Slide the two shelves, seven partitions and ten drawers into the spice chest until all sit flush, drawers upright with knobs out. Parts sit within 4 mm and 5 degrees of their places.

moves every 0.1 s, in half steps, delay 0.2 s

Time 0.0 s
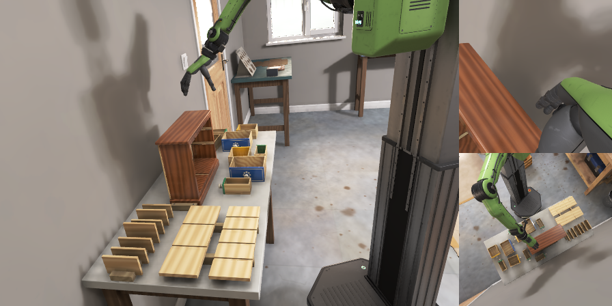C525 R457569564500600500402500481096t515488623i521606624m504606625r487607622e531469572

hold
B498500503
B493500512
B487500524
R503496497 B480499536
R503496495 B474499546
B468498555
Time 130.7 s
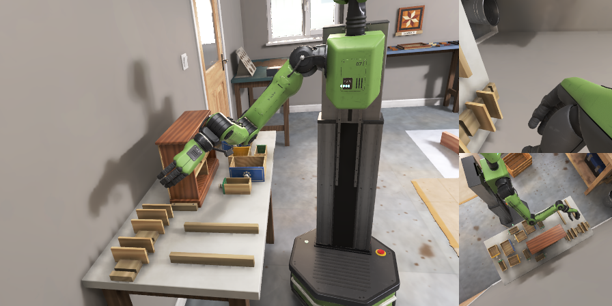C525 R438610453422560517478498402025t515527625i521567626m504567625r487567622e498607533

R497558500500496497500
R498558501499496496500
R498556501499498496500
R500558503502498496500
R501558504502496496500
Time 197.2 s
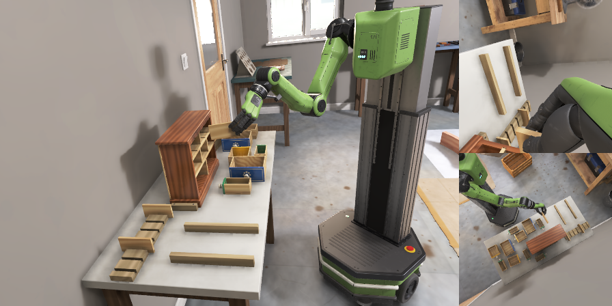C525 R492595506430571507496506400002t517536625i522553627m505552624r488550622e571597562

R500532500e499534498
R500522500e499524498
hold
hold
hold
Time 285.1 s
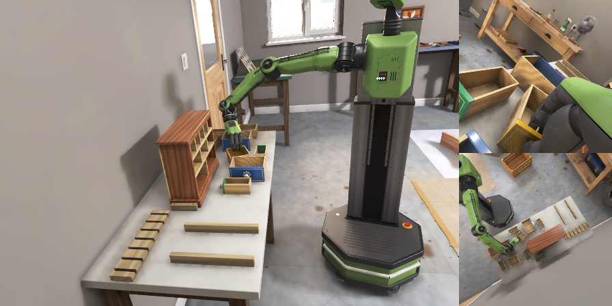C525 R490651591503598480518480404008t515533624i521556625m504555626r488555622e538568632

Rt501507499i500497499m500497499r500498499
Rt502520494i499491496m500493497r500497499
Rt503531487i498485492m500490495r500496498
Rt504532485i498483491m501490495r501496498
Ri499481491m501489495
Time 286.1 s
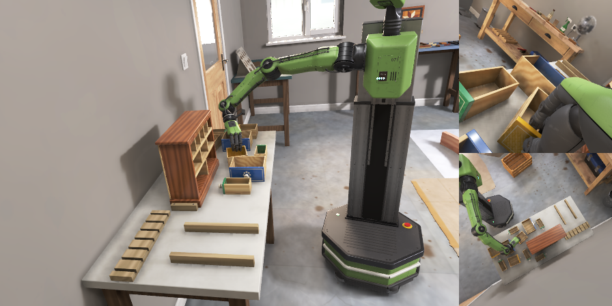C525 R490651591503598480518480404002t517536623i521554625m504552625r488552621e538568632

Rt502529487
hold
Rt501529486
Rt500530486
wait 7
R500498497
hold
hold
hold
R500496500
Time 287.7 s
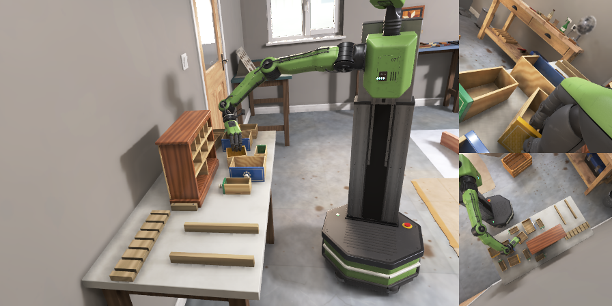C525 R489651591503598480518480404002t516536623i521554625m504552625r487551620e538568632

R500484500e500488500
R500470500e500472500
R503456500e500460500
R503444500e499454498
R503442500e499454498
R503448500e500456500
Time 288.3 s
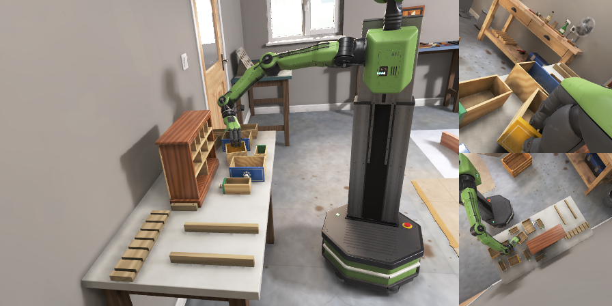C525 R489644591503598480518480404002t516536623i521554625m504552625r487551620e538563632

R503454500e500458500
R503452500e500456500
R503452500e500456500
R503454500e500458500
R503462500e503460503
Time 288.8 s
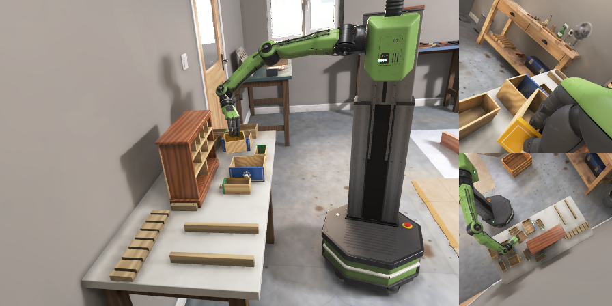C525 R489632591504598480519480404002t516536623i521554625m504552625r487551620e538550631

R503476500e503470503
R503490500498500501500
hold
hold
hold
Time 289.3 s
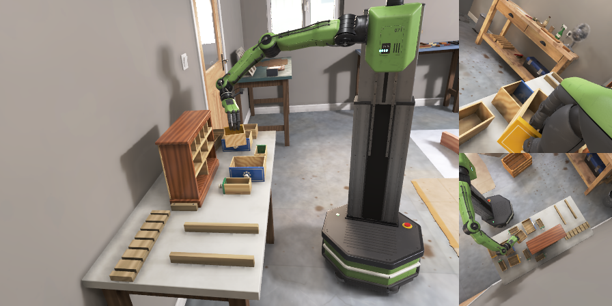C525 R490624591503598480518480404002t516536623i521554625m504552625r487551620e538541632

hold
R504498479496502501500
R506500454488504502500
R511502427481506502500
R513498410475510504500
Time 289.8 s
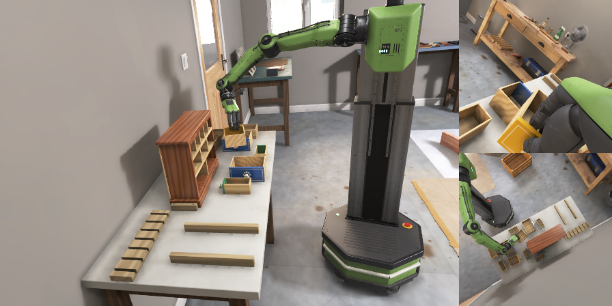C525 R490624588503597477518477404002t516536623i521554625m504552625r487551620e538542632

R514492399474512506500
R513484392474512506500
R512476390474514506500
R512470390474516506500
R509464393474520506500
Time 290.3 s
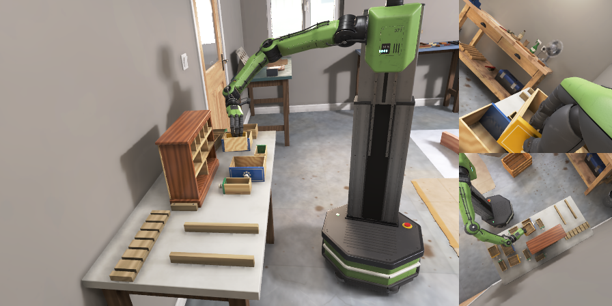C525 R493622561495590457510458410002t516536623i521554625m504552625r487552620e540547634

R507458394474522506500
R507450397475524504500
R505444398477528503500
R502438401477534500500
R499434406478540498500
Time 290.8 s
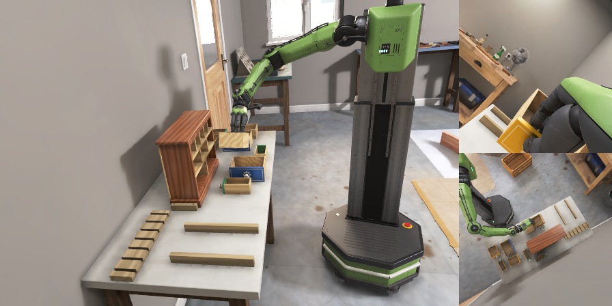C525 R494610533482578441496439421002t516536623i521554625m504552625r487552620e542558633

R495436420479546493500
R493444434484550490500e521570452
R494460454492550486500e515566452
R493478472497550480500
R496492488501548476500
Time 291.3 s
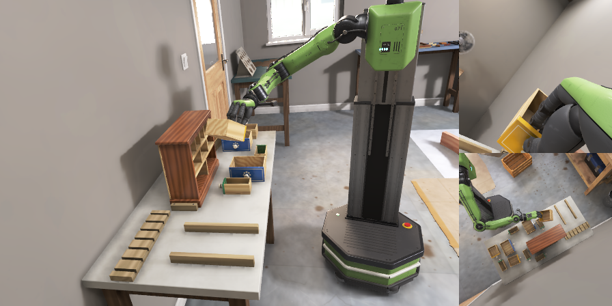C525 R492595512462571440463429440002t516536623i521554625m504552625r487552620e546572624

R501506502507546474500
R508518514512544473500
R516530523515542470500
R524540530518540468500
R530544535521536468500
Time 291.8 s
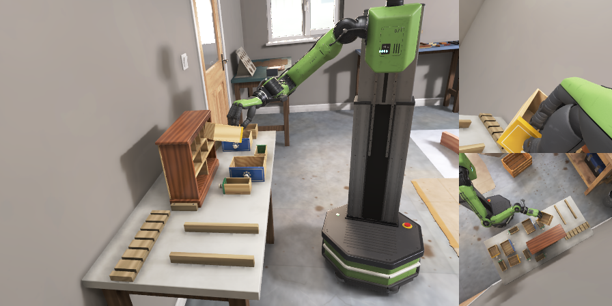C525 R493597513458583463426445461002t516536623i521554625m504552625r487551620e551586611

R537544540522532470500
R538542538520528471500
R538536534518524475500
R534530529517518479500
R526522523515514483500
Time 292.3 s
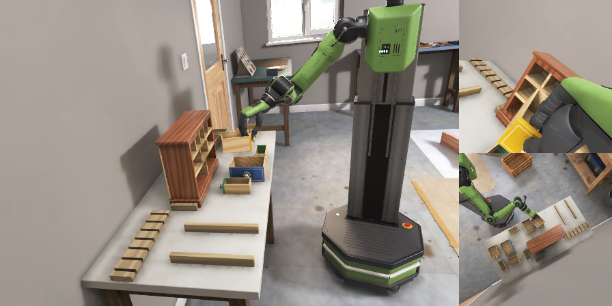C525 R503609522477597488405475481002t516536623i521554625m504552625r487552620e557593601

R518514516511510488500
R510506510
R505502503
R501500502500500500500
hold
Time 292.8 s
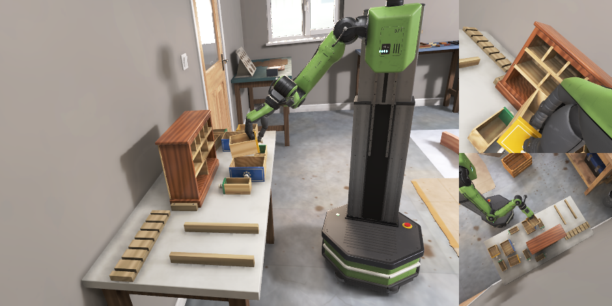C525 R509614527487599499402487488002t516536623i521554625m504552625r487552620e559596598

R500498500
hold
B500500496
B500500481
R500498503 B500500464
B500500454
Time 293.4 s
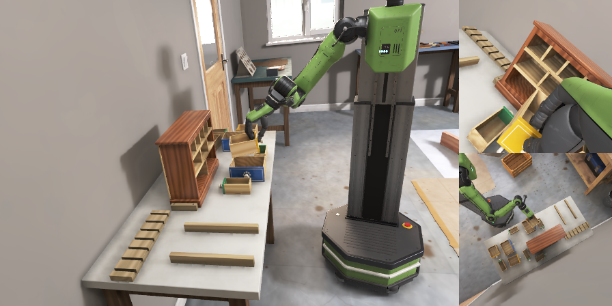C525 R508614528488599499401488489002t516536623i521554625m504552625r487552621e559596598

R498498504500500500500 B500500457
B500500470
hold
R502498496
hold
